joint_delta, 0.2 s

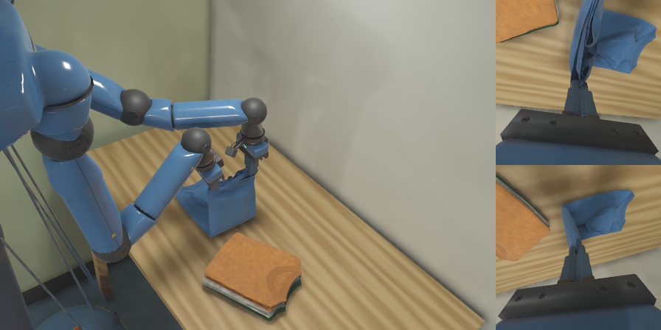R joints -8 4 125 6 -107 13, 489 -133 1022, 35 14 -92, 0 99 15, 3. L joints -35 55 41 -5 -94 34, 625 -134 1018, 9 5 -99, 0 100 5, 4. Torso joints 754. Base. Camera -149 -1040 2016, 50 59 -64, 80 -60 6

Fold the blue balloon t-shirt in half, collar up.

R505499500504500497497 L498506487499506503496 B500547500
